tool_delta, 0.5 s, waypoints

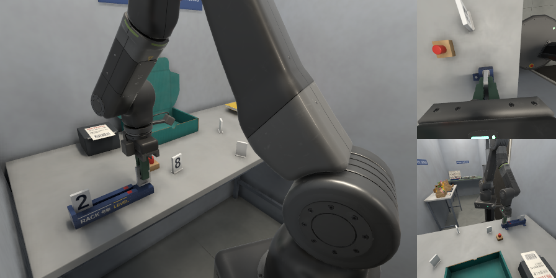R -168 383 539, 0 100 0, 67 0 -74, 7. Camera 448, 2 45 89, 100 -4 0

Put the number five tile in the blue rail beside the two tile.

R488500510500500500494
